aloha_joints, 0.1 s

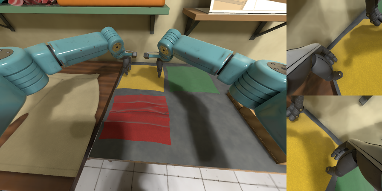R joints 112 9 -85 59 57 -72 56, 759 -52 31, 1 0 -100, 100 -4 1, 36, tips 15 21 124, 21 72 125, 4 73 125. L joints 116 22 -93 66 68 -64 48, 767 134 32, 1 0 -100, -100 4 -1, 36, tips 15 -21 124, 21 -72 125, 4 -72 125. Torso joints 84. Base. Head 4 46. Camera 261 6 351, 69 5 -72, 7 -100 0
[2.028, 0.381, -1.620, 1.148, 1.179, -1.110, 0.837, 0.38, 0.015, -0.021, 0.124, 0.021, -0.072, 0.125, 0.004, -0.072, 0.125, 1.958, 0.151, -1.483, 1.031, 1.003, -1.264, 0.978, 0.37, 0.015, 0.021, 0.124, 0.021, 0.072, 0.125, 0.004, 0.073, 0.125, 0.084, 0.000, 0.000, 0.000, 0.071, 0.804]

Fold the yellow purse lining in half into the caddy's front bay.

[2.003, 0.379, -1.627, 1.144, 1.155, -1.083, 0.850, 0.38, 0.015, -0.020, 0.124, 0.021, -0.072, 0.125, 0.004, -0.072, 0.125, 1.945, 0.152, -1.518, 1.027, 1.002, -1.226, 0.995, 0.38, 0.015, 0.022, 0.124, 0.021, 0.072, 0.125, 0.004, 0.072, 0.125, 0.085, 0.000, 0.000, 0.000, 0.070, 0.804]
